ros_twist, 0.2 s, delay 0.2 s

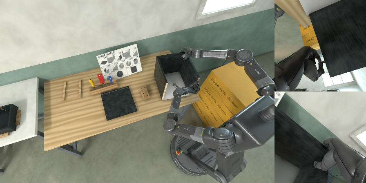R 722 -180 1023, 20 -8 -98, 94 -28 21, 47, tips 15 16 125, 21 78 125, 4 78 125, -12 78 121, -28 80 109. L 425 -109 1005, 0 -89 45, 27 43 86, 0, tips 18 -36 106, 20 -54 108, 7 -45 64, -10 -42 58, -22 -41 52. Base. Camera 99 691 2033, 44 -25 -86, -52 -85 -2

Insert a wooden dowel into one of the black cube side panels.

right_twist: {linear: {x: -0.002, y: 0.002, z: -0.001}, angular: {x: 0.00, y: 0.00, z: 0.00}}
right_gripper: {position: 0.047}
right_thumb: {thumb_x: 0.000, thumb_y: 0.000, thumb_z: 0.000}
right_index: {index_x: 0.000, index_y: 0.000, index_z: 0.000}
right_middle: {middle_x: 0.000, middle_y: 0.000, middle_z: 0.000}
right_ring: {ring_x: 0.000, ring_y: 0.000, ring_z: 0.000}
right_little: {little_x: 0.000, little_y: 0.000, little_z: 0.000}
left_twist: {linear: {x: 0.010, y: -0.001, z: -0.001}, angular: {x: 0.00, y: 0.00, z: 0.00}}
left_gripper: {position: 0.000}
left_thumb: {thumb_x: 0.000, thumb_y: 0.000, thumb_z: 0.000}
left_index: {index_x: 0.000, index_y: 0.000, index_z: 0.000}
left_middle: {middle_x: 0.000, middle_y: 0.000, middle_z: 0.000}
left_ring: {ring_x: 0.000, ring_y: -0.002, ring_z: -0.007}
left_little: {little_x: 0.000, little_y: 0.000, little_z: 0.000}
cmd_vel: {linear: {x: 0.000, y: 0.000}, angular: {z: 0.00}}
